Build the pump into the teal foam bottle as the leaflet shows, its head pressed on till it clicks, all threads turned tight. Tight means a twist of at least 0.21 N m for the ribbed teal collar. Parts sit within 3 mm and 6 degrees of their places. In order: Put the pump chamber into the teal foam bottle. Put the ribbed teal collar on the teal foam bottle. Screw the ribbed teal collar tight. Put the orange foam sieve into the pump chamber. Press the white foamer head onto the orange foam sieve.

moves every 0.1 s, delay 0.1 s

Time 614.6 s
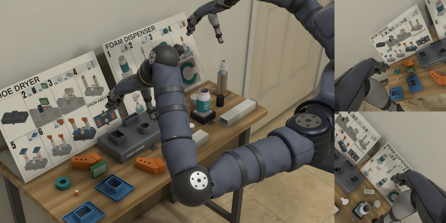C535 R534693634500600500414500552096t515488623i521606624m504606625r487607622l472604602e615675666 L481698533500600500585500448096t515512623i521394624m504394625r487393622l472396602e517694455

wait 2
Li501500500r500511501l500502501
Li502500500m501500500r500542494l502524507
Li502500500m502500500r502563467l506554496
Lr503550448l507560468
Ll505538455
Ll501511465
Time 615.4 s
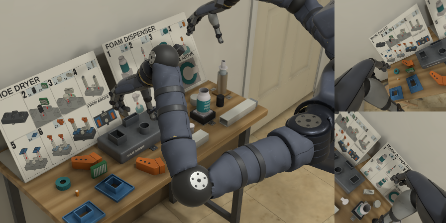C535 R534693634500600500414500552096t515488623i521606624m504606625r487607622l472604602e615675666 L481698533500600500586500448096t515512623i523394624m506394625r490460580l478459586e517694455

Ll500500486
Lr500499495l500499494
hold
Ri501500500r500489501l500498501
Ri502500500m501500500r500458494l502476507
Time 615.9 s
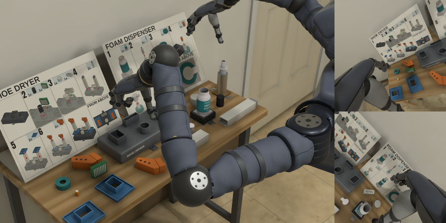C535 R534693634500600500414500552096t515488623i521606624m504606625r487604622l472604603e615675666 L481698533500600500585500448096t515512623i523394624m506394625r490460566l479461560e517694455

Ri502500500m502500500r502437467l506446496
Rm502500500r503450448l507440468
Rl505463455
Rl501489465
Rl500500486
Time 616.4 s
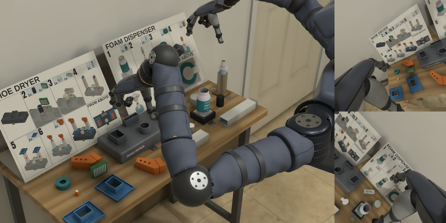C535 R534693634500600500414500552096t515488623i523606624m506606625r490539572l479538570e615675666 L481698533500600500585500448096t515512623i523394624m506394625r490460566l479461560e517694455

Rr500501495l500501494
hold
R500501497498500500500r500500498
R499502494494501501500r500500499
R498504490490501502500e503500501
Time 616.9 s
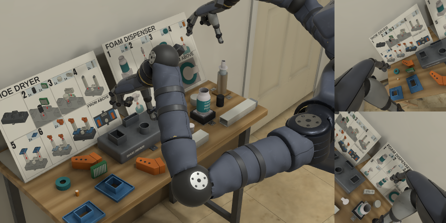C535 R534693633500600498415501552096t515488623i523606624m506606625r490540567l479539560e615676666 L481698533500600500585500448096t515512623i523394624m506394625r490460566l479461560e517694455

R497504486487502502500e504501502
R497504482483503503500e504502502
R497504477478504503500e505504503
R498502474474505502500e507505504
R498498471470506501500e507506504
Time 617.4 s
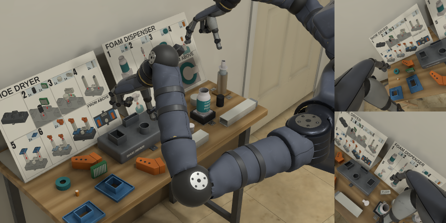C535 R532695622495594466417515554096t515488623i523606624m506606625r490540566l479539560e618677667 L481698533500600500585500448096t515512623i523394624m506394625r490460566l479461560e517694455

R498495469466509500500e507507504
R498489468461511499500e508507504
R498483469457513496500e510508505
R498476473454514493500e510509505
R497470479450516491500e512508505
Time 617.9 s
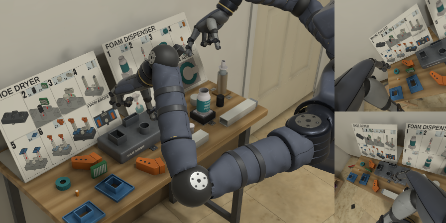C535 R530686601483543412431559542096t515488623i523606624m506606625r490540566l479539560e622680669 L481698533500600500585500448096t515512623i523394624m506394625r490460566l479461560e517694455

R495464486447518488500e513508505
R492460496444518484500e513509505
R490459508441518480500e511510504
R487460521438519477500e512510504
R485464533436518475500e514508504
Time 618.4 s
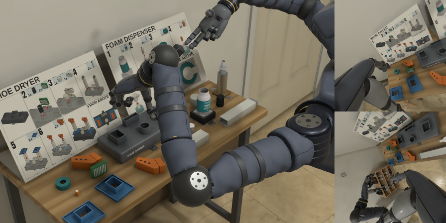C535 R525664600454466418460590485096t515488623i523606624m506606625r490540566l479539560e629685672 L481698533500600500585500448096t515512623i523394624m506394625r490460566l479461560e517694455

R484472545434517474500e515509504
R483482556433517473500e516511504
R484495563432516473500e515509503
R487509567430516473500e516510503
R490522568430516474500
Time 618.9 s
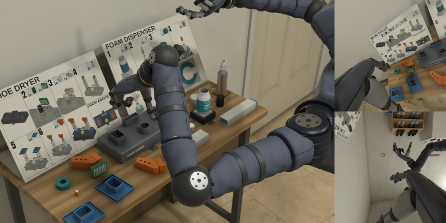C535 R514653632413451506476530408096t515488623i523606624m506606625r490540566l479539560e637689673 L481698533500600500585500448096t515512623i523394624m506394625r490460566l479461560e517694455

R495533566431516476500
R501544562432517478500
R507552555433518480500
R513558547436520481500
R519561540440522482500e514505501
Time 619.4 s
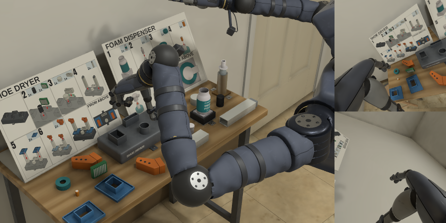C535 R514679666419535548442438447096t515488623i523606624m506606625r490540566l479539560e644693674 L481698533500600500585500448096t515512623i523394624m506394625r490460566l479461560e517694455

R525560531447524482500
R530554524456524482500
R532547518466522483500
R533540513476519483500
R533534509483515482500e509503500
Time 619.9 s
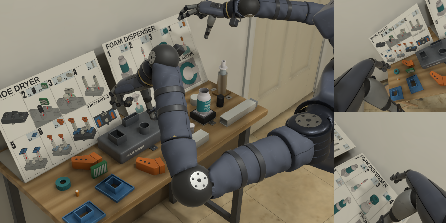C535 R531710680456587521418451531096t515488623i523606624m506606625r490540566l479539560e651694674 L481698533500600500585500448096t515512623i523394624m506394625r490460566l479461560e517694455

R532527506487512483500e506505499
R531522504490510484500e506503500
R529518502492508486500e506501499
R525515500493506487500e505501500
R521512499494504489500e504499500
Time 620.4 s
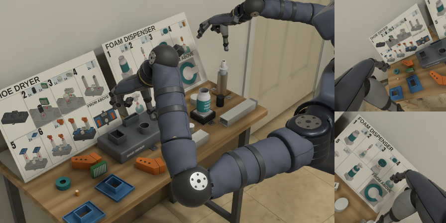C535 R548724682486599507418484555096t515488623i523606624m506606625r490540566l479539560e655696674 L481698533500600500585500448096t515512623i523394624m506394625r490460566l479461560e517694455

R518510499496504491500e504501500 Le501500501
R514506498497503493500e502501500 L500499500
R510504498497502495500e500501499
R505502499 Le501498498
R502501500500500499500
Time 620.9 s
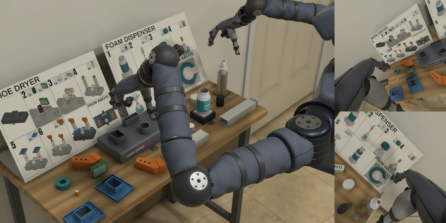C535 R557728681499600500420500560096t515488623i523606624m506606625r490540566l479539560e656697674 L481697533500600500586500448096t515512623i523394624m506394625r490460566l479461560e517693455

hold
hold
hold
R500505500t500505501i500492501m500495500 L495506501t500495501i500508501m500505500
R500512500t500512501i500485501m500488500 L489513503t500488501i500515501m500512500
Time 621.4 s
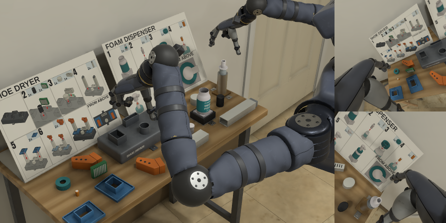C535 R557729681500600500420500560096t515488623i523605624m506606625r490540566l479539560e656697674 L480698533500600500585500448096t515512623i523395624m506394625r490460566l479461560e517694455

R499521500t500512501i500486501m500488500 L481522504500499500500t500488501i501514500m500512500
R499526500t500513500i501489500m500488500 L475529506500498500500t500487500i501511500m500512500
R500526500t500512500i501489500m500488500 L470535507500498500500t500488500i500505500m500512500
R500522500t500513500i500490500m500488500 L468538507t500494500i500506500m500510500
R500517500t500512500i500489500m500488500e502500500 L468539507500498501500t500495500m500505500
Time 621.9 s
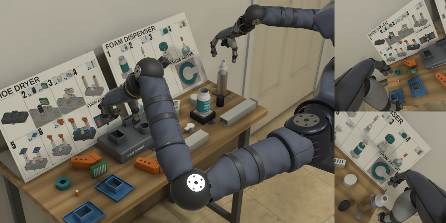C535 R557741681500600500420500560063t515508624i524583626m506587625r490540566l479539560e657701673 L468713536501600500587499450064t515493624i524414625m506414625r490460566l479461560e516701457

R500511500t500504500i500495500m500495500e501499500 L467538507500498501500i500501500m501500500
R500505500t500503500i500494500m500495500 L467538507500498501500t500492500i500503500m500502500r500500498l500499498
Rt500503500i500494500m500495500 L467538507501498501500t500499500i500502500m500501500r499500500l500499500
Ri500494500m500495500 L468538507501498500500t500494500i500505500m500505500r500500499l500500499
Rt500504500i500494500m500495500 L468538507500498500500t500502500i500499500m500501500r500500501l501500501
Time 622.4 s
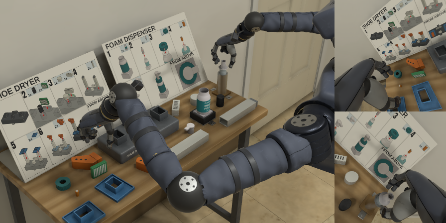C535 R557745681500600500420500560041t515517624i524571626m506574625r490540566l479539560e658701673 L448736540501600500588499453053t515487624i524419625m506418625r490460566l478461559e514708465

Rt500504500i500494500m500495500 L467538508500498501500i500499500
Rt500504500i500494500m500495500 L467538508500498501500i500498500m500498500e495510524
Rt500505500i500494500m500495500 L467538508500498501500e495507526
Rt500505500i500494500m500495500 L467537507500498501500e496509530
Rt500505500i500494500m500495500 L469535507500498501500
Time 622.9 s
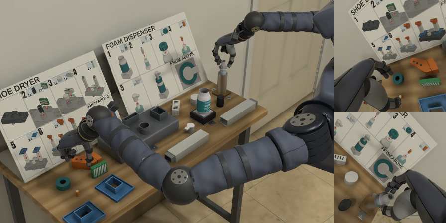C535 R557745681500600500420500560027t515523624i524563626m506568625r490540566l479539560e658700673 L432755544501600500590499456056t515488624i524418625m506418625r490460566l479461560e511714479

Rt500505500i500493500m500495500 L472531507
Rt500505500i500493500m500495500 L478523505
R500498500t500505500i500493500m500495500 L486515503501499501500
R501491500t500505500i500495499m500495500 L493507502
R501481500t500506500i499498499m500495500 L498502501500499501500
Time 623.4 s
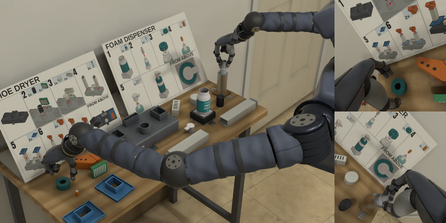C535 R557744681500600500420500560012t515530625i524553627m506560626r490540566l479539560e658700673 L421768546501600500591499458056t515488624i524418625m506418625r490460566l479461560e510716494

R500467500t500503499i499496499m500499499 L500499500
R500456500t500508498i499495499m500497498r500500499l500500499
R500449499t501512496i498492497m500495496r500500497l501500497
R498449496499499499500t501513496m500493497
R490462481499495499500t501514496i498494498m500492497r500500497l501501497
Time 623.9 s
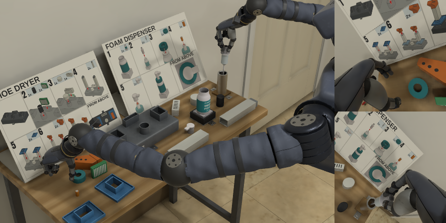C535 R557723681500600500420500560007t515532624i524549625m506559625r490540564l479539558e654695674 L420768547500600500591500458056t515488624i524418625m506418625r490460566l479461560e510716494

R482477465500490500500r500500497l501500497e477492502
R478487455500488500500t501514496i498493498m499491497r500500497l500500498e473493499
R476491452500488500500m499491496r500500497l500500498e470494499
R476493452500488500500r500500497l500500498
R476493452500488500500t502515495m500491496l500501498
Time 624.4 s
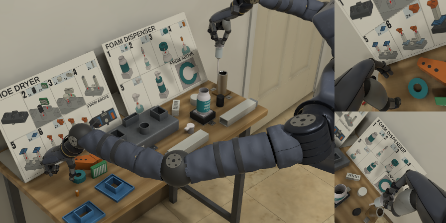C535 R547712660500600500410500544007t515532624i523549625m506559626r490540560l479540554e639691674 L420768547500600500591500458056t515488624i524418625m506418625r490460566l479461560e510716494

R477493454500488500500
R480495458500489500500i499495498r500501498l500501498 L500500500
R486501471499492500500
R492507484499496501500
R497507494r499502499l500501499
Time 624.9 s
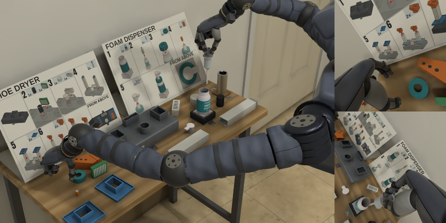C535 R536711639500600500403500526006t516533624i524548625m506559626r491540557l479541551e625691671 L420769546500600500591500458056t515488624i524418625m506418625r490460566l479461560e510716494

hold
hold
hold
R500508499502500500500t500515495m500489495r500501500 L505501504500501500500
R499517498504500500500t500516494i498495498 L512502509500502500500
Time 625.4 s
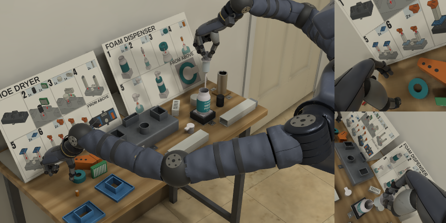C535 R536712638500600500403500526006t516533624i524548625m506559626r490542556l478542551e625692671 L420768547500600500591500458056t515488624i524418625m506418625r490460566l479461560e510717493

R499524497505499500500m499488494 L520504515500503500500
R499526496504500500500e500507500 L524505518500504500500
R499526498502500500500e500507499 L520511514500504500500
R500524500501500500500e504509501 L512516509
R501524500t500513496i499497499m500489495 L506517505
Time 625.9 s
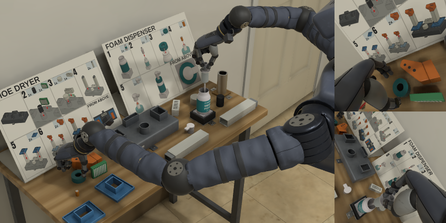C535 R535725637500600506403498525005t516534624i524548625m505559626r490543556l478542551e626697671 L430772554500600500588500453056t515488624i524418625m506418625r490460566l479461560e512721489

R500524500t500511497i499498499m500490495 L502513502t500495500i500504500m500504500
R499523500 L500506500i500505500m500505500
R500523500 Lt500495500i500505500m500505500
R501520500i499499500 Lt500496500i500505500m500505500
R501517500 Lt500496500i500505500m500505500
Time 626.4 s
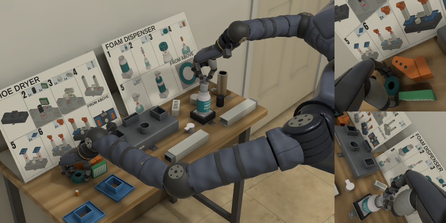C535 R535738637500600507403498525006t515533624i524548625m506559626r490543556l478542551e627703671 L431777555500600500588500453046t515484624i524423625m506423625r490460566l479461560e512723490

R500513500 Lt500496500i500505500m500505500
R500509500 Lt500501500i500499500m500502500
R500504500 Lt500494499i499502500m500502499r500500499l500500499
Lt501486498i499505499m500505498r500500497l500500497
Lt501481496i499509498m500507497
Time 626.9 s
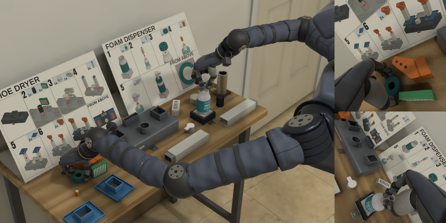C535 R535744637500600507403498525006t515533624i523549625m506559626r490543556l478542551e628705671 L431777555500600500588500452041t515482624i524426626m506426625r490460566l479461559e512723490

Lt501483497m500508498r500500497l501500497
Lt501483497i499510499m500509498r500500497
L500498500500501500500r500500497l501499498
L500491500r500500497l500500498
L501481500500501500500
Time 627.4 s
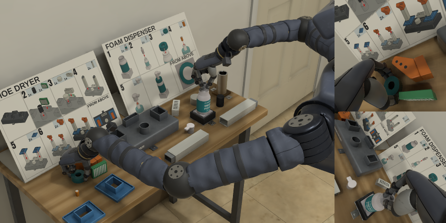C535 R535744637500600507403498526006t515533624i523549625m506559626r490543556l478542551e628705671 L431776555500600500588500452039t515481624i524427626m506427625r490460561l479460555e512722489

L505467503500502500500t501482496i499509498r500499497l500500498
Rt499511497 L510457507500503500500e495482491
L520456515500507500500
L531463522500511500500r499499498l500499499
L537470527500512500500
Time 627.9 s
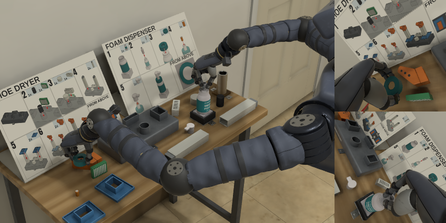C535 R535743637500600507403498526006t515533624i523549625m506559626r490543556l478542551e628705671 L438757560499600500583500445039t515481624i524427626m506427625r490459558l479460552e510715485

L539474530500512499500
L541477530500512499500r500498499l500499499
L542477530500512499500
L542477531500512499500
L541477531500511500500e497492513
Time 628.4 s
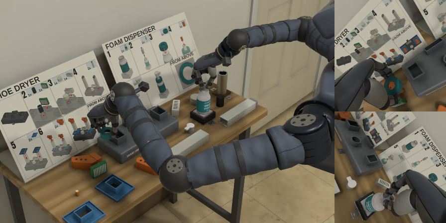C535 R535743637500600507403498526006t515533624i523549625m506559626r490543556l478542551e628705671 L459743576500600500569500427039t515481624i524427626m506427625r490457556l478458551e509713488

L541477530500511500500e497490514
L541477530500512499500
L541477530500512499500
L541477530500512500500
Rm500489494 L539478529500511500500
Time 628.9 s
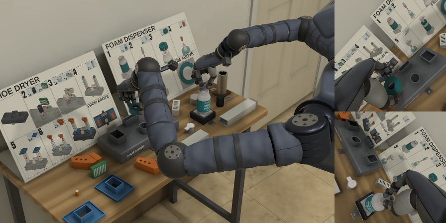C535 R535743637500600507403498526006t515533624i523549625m506559626r490543556l478542551e628704671 L482731592500600500551500414039t515481624i524427626m506427625r490457556l478458551e508708498

L536479526500510499500
L528484520500508499500
L519489514500505500500
L510495507
L503499502501501500500
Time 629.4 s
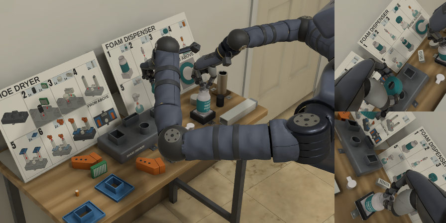C535 R535743638500600507403498526006t515533624i523548625m506559625r490543556l478542551e628704671 L497722604500600500538500408039t515481624i524427626m506427625r490457556l478458551e508705507

hold
L499500499
Rt499509497m500492496
Rt500503499i500499500m500497499
Rt500499500i500501500m500501500
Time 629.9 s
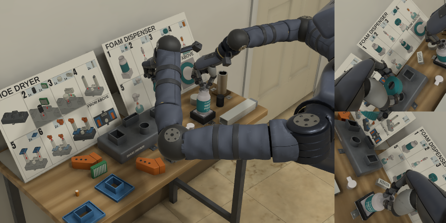C535 R535743637500600507403498526007t515533624i523548625m506559625r490543556l478542551e628704671 L497722604500600501538501407039t515481624i524427626m506427625r490457556l478458551e508706507

Rt500498500i500503500m500502500
R500499500t501497500i501506501m500503500
R500492500t500496500i501507501m500504500
R500482500t500490500i501524502m500511500r500499502l500499504 L501500501
R501470501500501500500t500493500i501522501m500507500r500498506l500499503 L507501505500501500500
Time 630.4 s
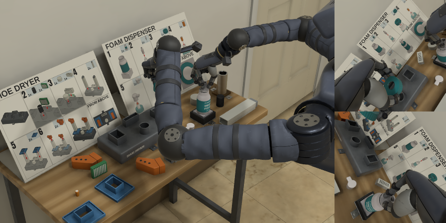C535 R535741638500600507403498526014t515528624i523550626m506564625r490543556l478542551e627703671 L497723604500600500538501408039t515481624i524427626m506427625r490457556l478458551e508706507

R501460504499502500500t500497500r500499504l501498506 L514504512500502499500
R502455512499502500500i500506499l500499502e501478502 L524507521500503499500e503500517
R504457522499502500500i500502499r500500502l500500502e507477503 L531509528500504500500
R507467534498504500500l500500502 L536510533500505500500
R508480544497505500500r500500502 L539511535500505499500
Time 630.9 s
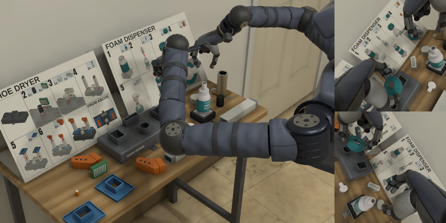C535 R536720644500600505404498529032t515523624i524570625m506570625r490541562l478540556e630693672 L508726614501600500533500406039t515481624i524427626m506427625r490457556l478458551e511707518

R508495550498505500500r500500502 L540512536501505499500
R508506550498504500500r500500502l501500502 L539512535501505500500
R508511547498504500500r500500502 L537512533500504499500
R508511543499503500500 L534510530501504499500
R506509533500502500500r500499501 L526508523501504500500
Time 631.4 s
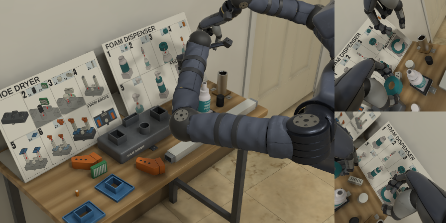C535 R541720670501600501407500537033t515523624i524571625m506570625r490541565l479540559e640695674 L529732633502600500524500403039t515481624i524427626m506427625r490457556l478458551e519709535

R504506521500502500500r500499501 L518505515e508497514
R501503509l500499500 L509502507e504497507
hold
R500500500
hold
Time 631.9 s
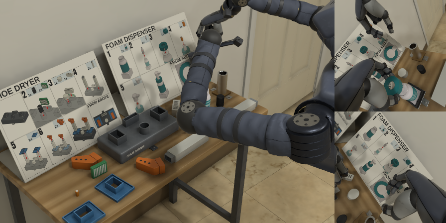C535 R542722678501600500408501539033t515523624i524571625m506570625r490540566l479539559e642696674 L536734639502600501522500402039t515481624i524427626m506427625r490457556l478458551e521709539

L500500500
L500503501
L501507501500500499500
L501509501
L500509501
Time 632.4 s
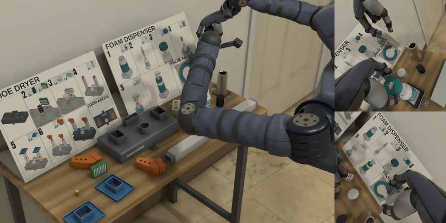C535 R542722679501600500408500539033t515523624i524571625m506570625r490540566l479539559e642696674 L536737639503600501522500402039t515481624i524427626m506427625r490457556l478458551e521710539

L500511500
L500513499
L500513499
L500511499
L500510499
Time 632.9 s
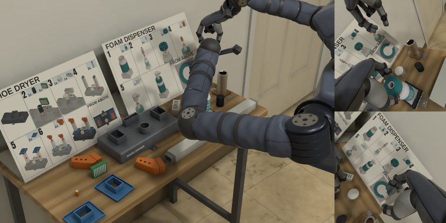C535 R542722679501600500408500539033t515523624i524571625m506570625r490540566l479539559e642696674 L536743639503600501522500402039t515481624i524427626m506427625r490457556l478458551e522714538

L500509500
L500507500
L500506500
L500504500
hold
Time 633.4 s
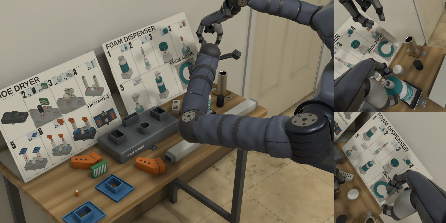C535 R542722679501600500408500539033t515523624i524571625m506570625r490540566l479539559e642696674 L536747639503600501522500402039t515481624i524427626m506427625r490457556l478458551e522716538

hold
L500500500500501500500t501491499i500505499m500504499
R500500499t500496500i500504500m500505500 Lt501500500i500501500m500501500
R499502492500495500500t500488500i500512500m500512500 Lt500502500i500498500m500499500
R498505485500489500500 L500499499t500502500i500497500m500497500
R497506481500485501500 L500492499t500503500i500496500m500496500
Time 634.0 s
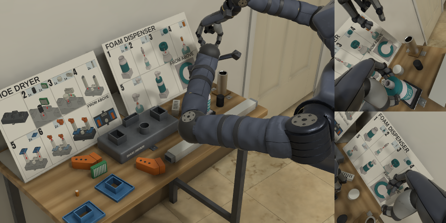C535 R542723676501600501406500534048t514516625i524578625m506578626r490540566l479539559e642697674 L536747639503600501521500402043t515483624i524425626m506426625r490457556l478458551e522716538

R497507478500483501500 L499482499500499500500t500507500i500492500m500492500r500501502l500501501
R497508476499482500500 L494472494500498500500m500493500r500500504l501503503
R496508476499482500500 L487468487500497500500t500504500r500501504l501502505
R496508476500483500500 L476474476500495500500r500503504
R496508476500483500500e495501500 L466483466500493500500r500503504l500500502e482491470
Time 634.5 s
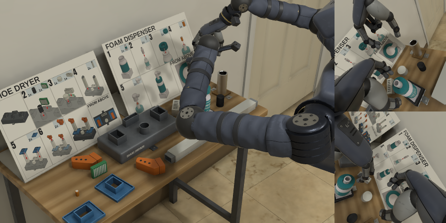C535 R540727664500600500400500502056t514511624i524582625m506582625r490540566l479539559e641699674 L532735635503600501525501403058t515490625i524417626m506417625r490458560l479461555e518710534

R496507476500482500500 L462488462500491500500r500501504l500500502
R496507476500482500500 L462488462499491500500r500499503
R496508476499482500500 L463488463499492500500r500500502l500500502
R496508477499483500500 L462488463499492500500r500500502
R497508477500483500500 L462489463499491500500l501500502
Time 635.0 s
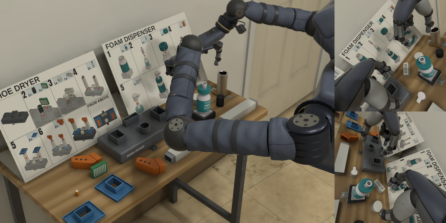C535 R538732651500600500405500469056t515511624i524582625m506582625r490540566l479539559e636702673 L512728615502600502540500408058t515490625i524417626m506417625r490460565l478461558e510708515

R497508477500482500500 L462488462499491501500
R497508478500482500500 L463488462500491501500e494493468
R497510480500484500500 L463488463500492500500e495491468
R498518486500490500500 L463488463499492500500
R499526493499496500500 L462488463499491500500
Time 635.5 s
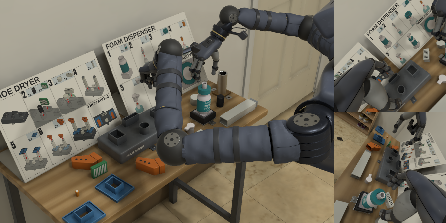C535 R536737640500600500419500441056t515511624i524582625m506582625r490540566l479539559e630706671 L491722594502600502554500416058t515490625i524417626m506417625r490460566l479461559e507704497

R500525498 L463488463499491500500
R500520499500500500500t500505500i500496500m500496500 L463488463500491500500
R500511500t500513500i500488500m500488500 L463488463500492500500
Ri500488500m500488500 L462488463499492500500
Rt501501500i500499500m500499500 L462488463499491501500
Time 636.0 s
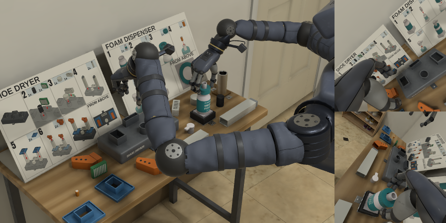C535 R536747639500600500420500440042t515518625i524575625m506575626r490540566l479539559e631709671 L471715574502600501567500426058t515490625i524417626m506417625r490460566l479461559e507701485

Rt501506498i499501499m500498498r500500499l500501499 L462489463500491501500e502491482
Rt501514497i499497499m500495497r500500497l501500497 L462490463500491501500e502490484
Rt501518496i499493499m500492497l501500497 L462493462499490500500
Rt501515497r500500497l501501497 L463500462499489500500
Rt501517497i499491499m500489498r500500497l501500497 L464508463500489501500
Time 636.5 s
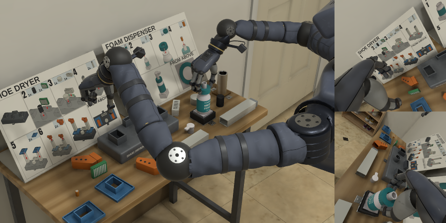C535 R536747639500600500420500440040t515520624i523575625m506575625r490540563l479539557e631709671 L450710553502600501579499439058t515490625i524417626m506417625r490460566l479461559e508697478

Rr500500497l500500498 L466520466500489501500
Rr500500497l500500498 L470531471499489501500
Rr500501497l500500498 L478541478499491501500
L485547485500493501500
Rt500518496r500501498l500501498 L491549491500494500500e505516491
